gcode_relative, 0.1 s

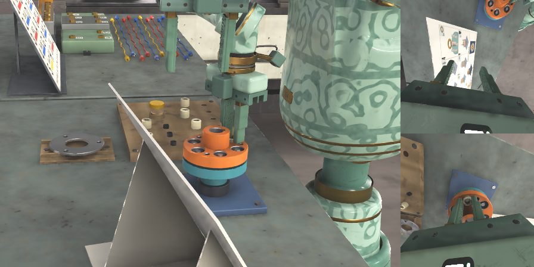R 295 140 95, 0 0 -100, -53 85 0, 20. L 412 387 297, 2 -9 -100, -100 -2 -2, 60. Base. Camera 565 1196 515, -18 -91 -36, -98 18 4

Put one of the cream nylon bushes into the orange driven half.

T1 G91 G1 X-0.7 Y0.5 Z-0.5 A0.0 B0.0 C0.0 S35.4
